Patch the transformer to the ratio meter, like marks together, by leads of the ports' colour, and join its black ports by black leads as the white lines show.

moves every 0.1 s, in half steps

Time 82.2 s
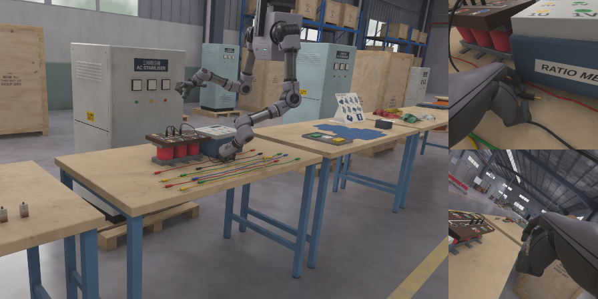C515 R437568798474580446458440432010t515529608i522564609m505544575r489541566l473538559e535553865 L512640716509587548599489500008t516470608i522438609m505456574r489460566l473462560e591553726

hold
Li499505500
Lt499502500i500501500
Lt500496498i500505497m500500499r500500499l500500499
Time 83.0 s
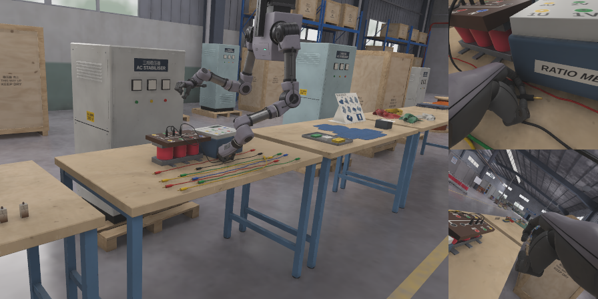C515 R437568798473580446458440432010t515529608i522564609m505544575r489541566l473538559e535553865 L511640716510587548599489500000t515466607i522445608m505456571r489460563l473462556e590553726

L500490500t501490496i499508496m500500497r500500497l500500498
L500482500t502491496i499508496m500500497r500500497l500500498
L500478500t502494498i500505498m500500497r500499497l500500498
L500486500m500500497l500499498
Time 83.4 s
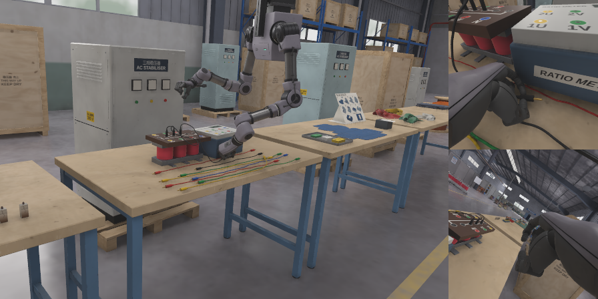C515 R437568798474580446458440432010t515529608i522564609m505544575r489541566l473538559e535553865 L512636716510587548599489500001t515466608i522445609m505456567r488459559l473462554e592553726

Lm500500497r500499498l500499498
Lm500500497r500499498l500499498
hold
L501496499
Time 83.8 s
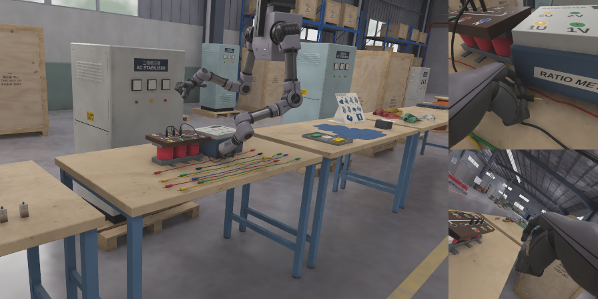C515 R437568798473580446458440432010t515529608i522564609m505544575r489541566l473538559e535553865 L511636716510587548599489500001t515466609i522445609m505456564r488458557l473461552e593553726

L497478494m500499499r500499499l500499499
L493460490
L489440483
L485426476499502501500
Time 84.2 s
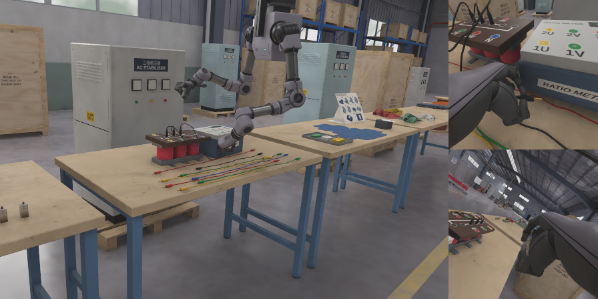C515 R437568798473580446458440432010t515529608i522564609m505544575r489541566l473538559e535553865 L510628714510587548599489500001t515466609i522445609m505455563r488457556l472460551e595552724

L478416466494506508500t502492497i500506497l500499500
L471410459487512515500t502491496i500508496
L467410454480518522500t502489495i499509495
L464412451477522525500t501491496i499508496
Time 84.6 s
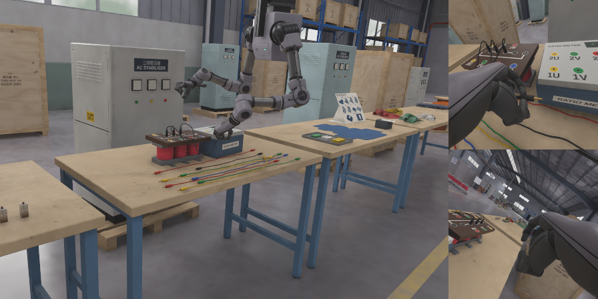C515 R437568798474580446458440432010t515529608i522564609m505544575r489541566l473538559e535553865 L503607704503593536599501490001t515466608i522445609m505455563r488457556l472460551e599549715

L464424451476524526500t502490495i499509495
L464436454476522526500t502488494i499510494
L464444460476522526500t503487493i499511493
L465452464476522526500t502491496i499507496
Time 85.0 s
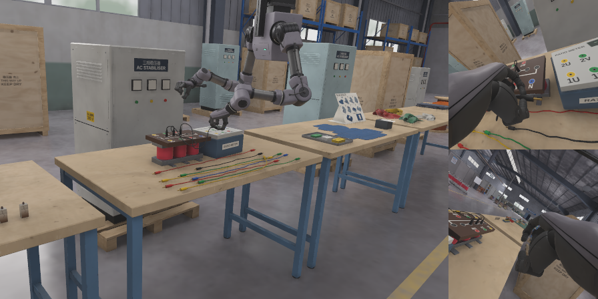C515 R437568798473580446458440432010t515529608i522564609m505544575r489541566l473538559e535553865 L496594695490597521595515473000t514466608i522445609m505455563r488457556l472460551e598545705

L465460470477522528500t502493497i499506497
L465464473475522529500t502492496i499507496
L465470478474522528500t502490495i499509495
L463474485474522528500t503488494i499510494
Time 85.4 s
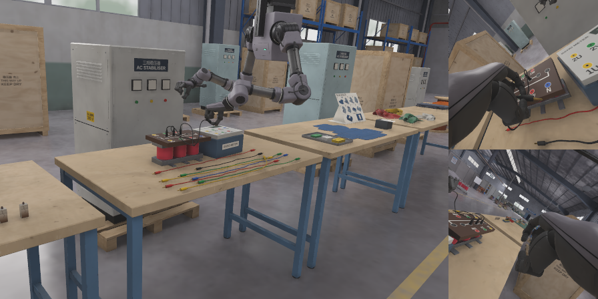C515 R437568798473580446458440432010t515529608i522564609m505544575r489541566l473538559e535553865 L486586688470595504583528452001t514466608i522445609m505455563r488457556l472459551e596543699

L462480492474522528500t502490495i499509495
L465484498476522526500t502492496i499507496
L463488508476524526500t502490495i499508495
L460492514476522526500t502491496i499507496
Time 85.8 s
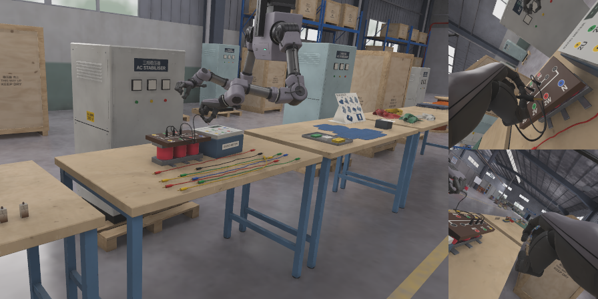C515 R437568798473580446458440432010t515529608i522564609m505544575r489541566l473538559e535553865 L477582688451587493566533433001t514466608i522445609m505455563r488457556l472460551e592544700

L457496525474522528500t502494497i499505497
L456502535474522528500
L450510549476522526500
L445514561476522526500
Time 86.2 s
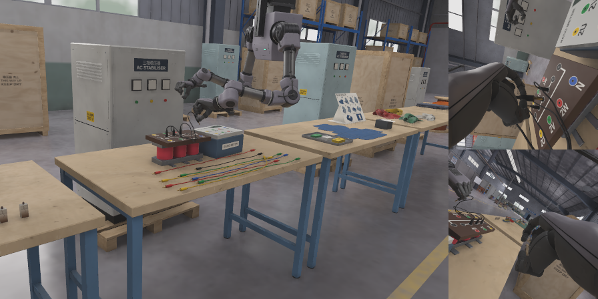C515 R437568798473580446458440432010t515529608i522564609m505544575r489541566l473538559e535553865 L466583696432573488547530417001t515466608i522445609m505455563r488457556l472459551e585549708

L442524573480518522500
L444532574486514514500
L452536566493508507500
L462538553497502503500t502492497i500507497
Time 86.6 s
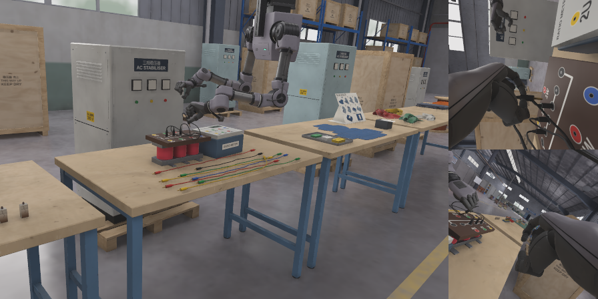C515 R437568798473580446458440432010t515529608i522564609m505544575r489541566l473538559e535553865 L455589711425565488537527411001t515466608i522445609m505455563r488457556l472459551e573553724

L480538531t502490496i499508496
L490534515t502493497i500505497
L497520506i500506497
hold
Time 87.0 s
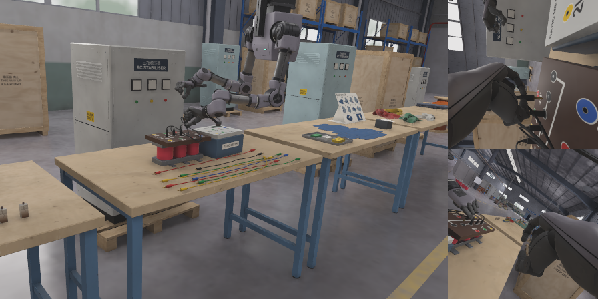C515 R437568798473580446458440432010t515529608i522564609m505544575r489541566l473538559e535553865 L453595715425565487538527411001t515466608i522445609m505455563r488457556l472459551e569554729

hold
hold
hold
L503510503
L504518507
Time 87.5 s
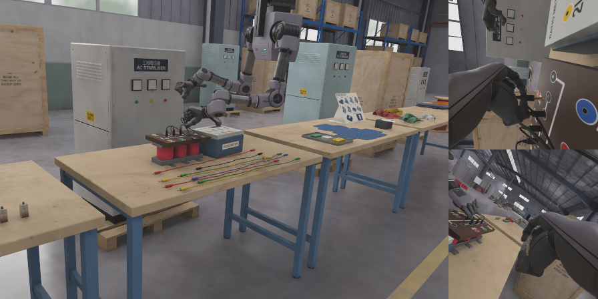C515 R437568798473580446458440432010t515529608i522564609m505544575r489541566l473538559e535553865 L453595714425565487538527411001t515466608i522445609m505455563r488457556l472459551e569554729

L501516507
L497510503
L496504499
L497504500
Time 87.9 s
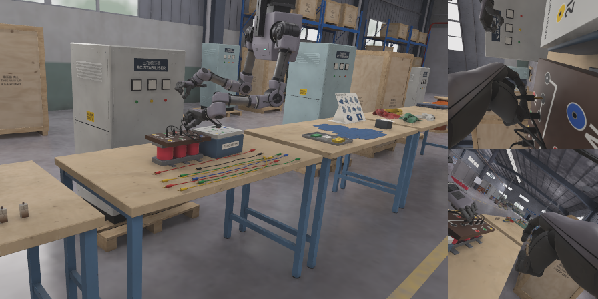C515 R437568798473580446458440432010t515529608i522564609m505544575r489541566l473538559e535553865 L453598716425565487538527411001t515466608i522445609m505455563r488457556l472459551e569554730

L496504501
hold
L499502499
L503504500
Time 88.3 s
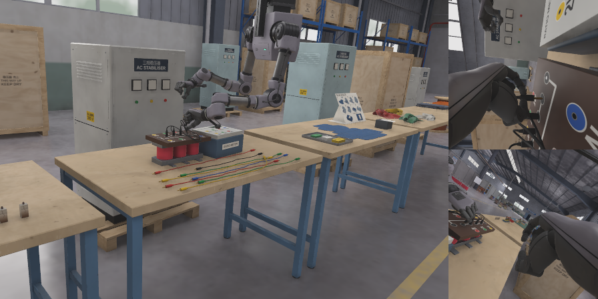C515 R437568798473580446458440432010t515529608i522564609m505544575r489541566l473538559e535553865 L452599716425565487538527411001t515466608i522445609m505455563r488457556l472459551e568554730

L507504499
L513502499t501492497i499507497
Lt501493498i499506497
hold
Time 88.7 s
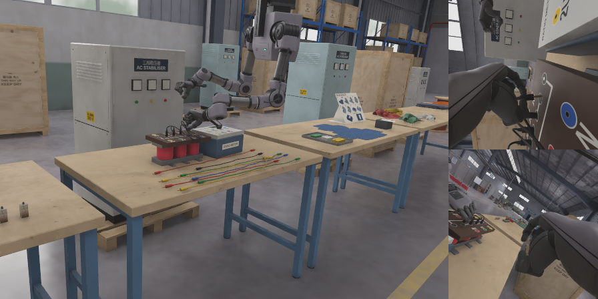C515 R437568798473580446458440432010t515529608i522564609m505544575r489541566l473538559e535553865 L454599715425565487538526411001t515466608i522445610m505455563r488457556l472459551e570554729

L500500500t502493497
hold
hold
L500498500
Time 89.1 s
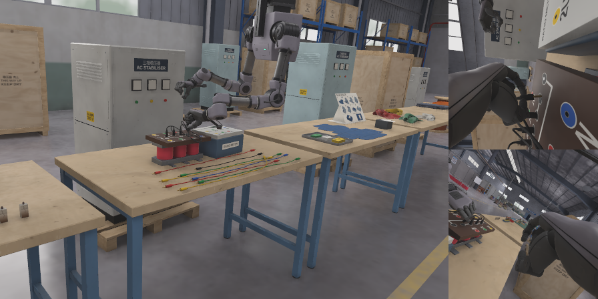C515 R437568798473580446458440432010t515529608i522564609m505544575r489541566l473538559e535553865 L454599715425565487538527411000t515466608i522445610m505455563r488457556l472459551e570554729

L500494500
L500494500
L500494500
L500494500
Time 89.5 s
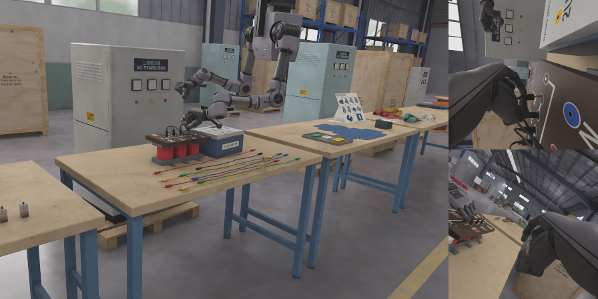C515 R437568798473580446458440432010t515529608i522564609m505544575r489541566l473538559e535553865 L454598715425565487538526411000t515466608i522445610m505455563r488457556l472459551e570554729

L500494500
hold
hold
hold
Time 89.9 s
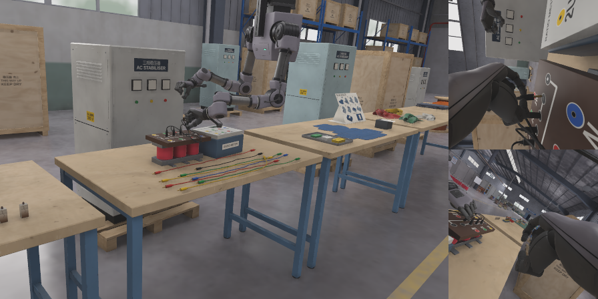C515 R437568798473580446458440432010t515529608i522564609m505544575r489541566l473538559e535553865 L454597715425565487538527411000t515466608i522445610m505455563r488457556l472459551e570554729

L492504497
L483506494
L485504496
L492504500
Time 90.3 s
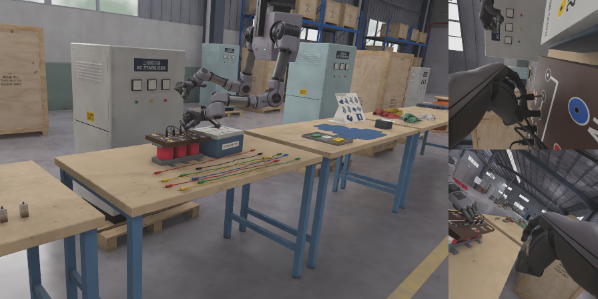C515 R437568798473580446458440432010t515529608i522564609m505544575r489541566l473538559e535553865 L451598714425565487538527411001t515466608i522445610m505455563r488457556l472459551e567553729

L496506501
L496504501
L494502500
L497502500
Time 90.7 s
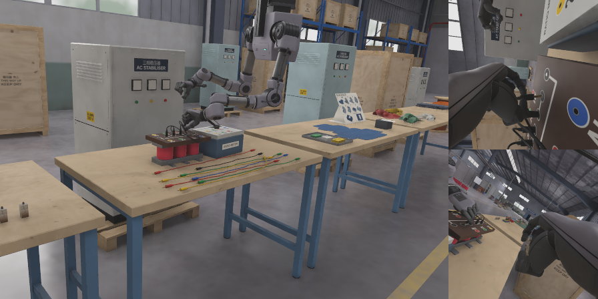C515 R437568798473580446458440432010t515529608i522564609m505544575r489541566l473538559e535553865 L451599715425565487538527411001t515466608i522445610m505455563r488457556l472459551e566553729

L500502500
L503502500
L510502502
L516500502
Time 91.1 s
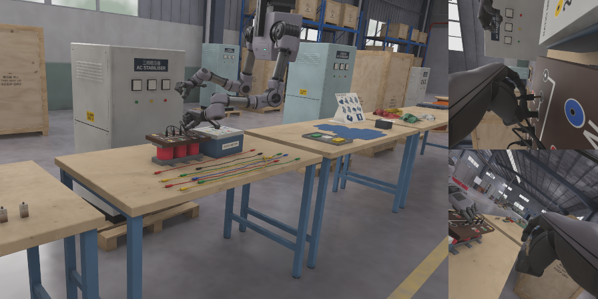C515 R437568798473580446458440432010t515529608i522564609m505544575r489541566l473538559e535553865 L452599715425565487538527411001t515466608i522445610m505455563r488457556l472459551e567553729

hold
hold
hold
L508498500501500499500t502491496i499508495
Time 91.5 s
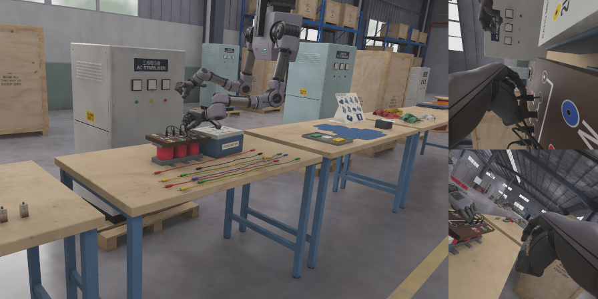C515 R437568798473580446458440432010t515529608i522564609m505544575r489541566l473538559e535553865 L453599715425565487538527411001t514466608i522445610m505455563r488457556l472459551e568554729

L516498502501500496500
L516500502503500492500
L508502503504500490500
L504504501504500487500i499509495
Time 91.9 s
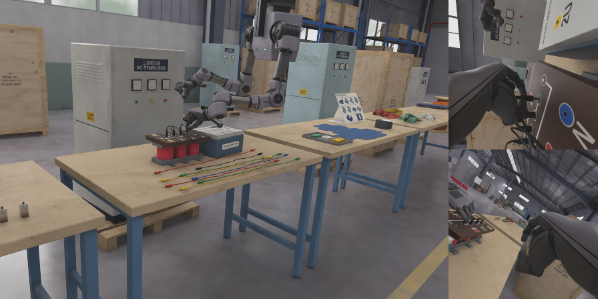C515 R437568798473580446458440432010t515529608i522564609m505544575r489541566l473538559e535553865 L455599715429569489539526412001t513466609i522445610m505455563r488457556l472459551e570554729

L501504501509498483500
L500506500510498479500
L497508500512498475500t503489495i499511494
L499506501513498471500t504487494i499513492
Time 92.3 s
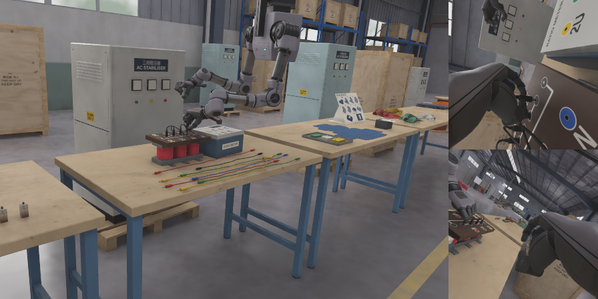C515 R437568798473580446458440432010t515529608i522564609m505544575r489541566l473538559e535553865 L455601715441581494545526415000t513465608i522445610m505455563r488457556l472459551e566553729

L499506501513498468500t504485493i499514491
L501506501515498466500t505483492i499516489
L503508503515498469500t506481490i499518487
L506512503509498480500t506481490i499519486
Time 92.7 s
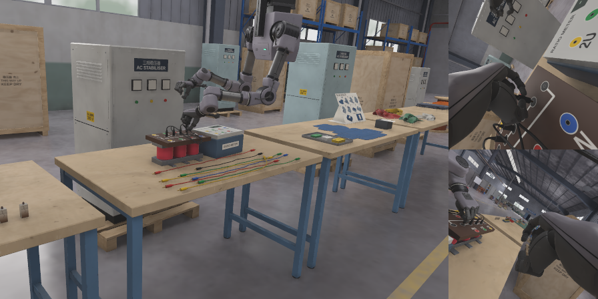C515 R437568798473580446458440432010t515529608i522564609m505544575r489541566l473538559e535553865 L456602715460592501552523418000t512465608i522445611m505455563r488457556l472459551e558551727

L507516504
L507522504
L501526501
L504528504t505484492i499510493
